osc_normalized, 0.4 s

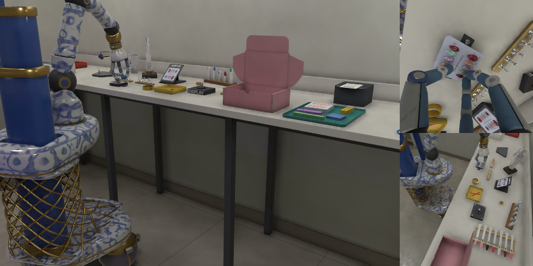R 492 -63 843, 18 -8 -98, 90 -39 20, 20, tips 0 -37 146, 8 4 147, -7 4 147. Base. Camera -1297 -922 1153, 92 24 -30, 24 -97 -1

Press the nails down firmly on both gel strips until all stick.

[0.000, 0.000, 0.000, 0.000, 0.000, 0.000, 0.74, 0.000, -0.002, 0.002, 0.000, 0.000, 0.000, 0.000, 0.000, 0.000, 0.000, 0.000, 0.000]
